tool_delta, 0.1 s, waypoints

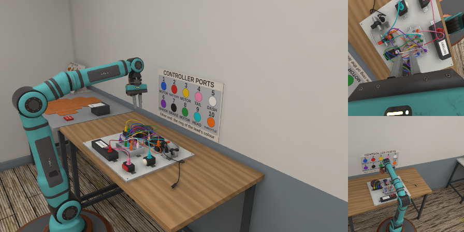R -190 455 1433, 9 98 -17, -90 1 -44, 19. Base. Camera 725, 1 33 94, 100 -3 0

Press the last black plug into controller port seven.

R576482515492486555500 B500499500
